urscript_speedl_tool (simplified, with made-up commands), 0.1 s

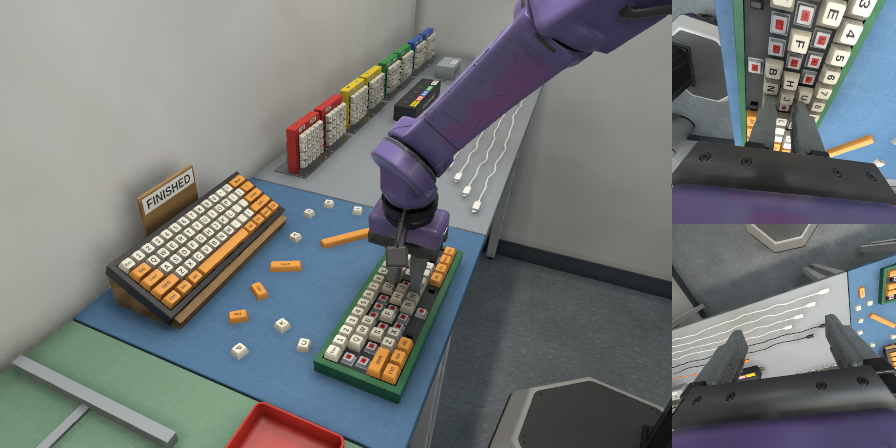R 378 174 870, 0 100 0, -54 0 -84, 94. L 102 455 539, 7 99 16, -90 -1 44, 22. Camera 1320, 0 56 83, 100 0 0

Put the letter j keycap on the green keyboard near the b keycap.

right: speedl(in_tool([0.000, 0.000, 0.000, 0.00, 0.00, 0.00]), a=5)
right: rq_move(0)
left: speedl(in_tool([-0.004, 0.022, -0.031, -0.07, 0.33, -0.03]), a=5)
left: rq_move(176)
